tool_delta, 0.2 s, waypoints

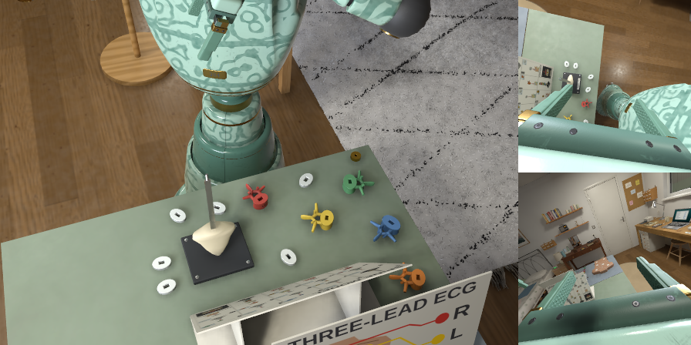R -564 607 907, 19 12 -98, -97 15 -17, 110. L -110 675 843, -44 90 -2, -21 -7 97, 110. Base. Camera 1218, 0 80 60, 100 0 0

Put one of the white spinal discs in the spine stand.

R497481520513505492500 L500500500 B500500500
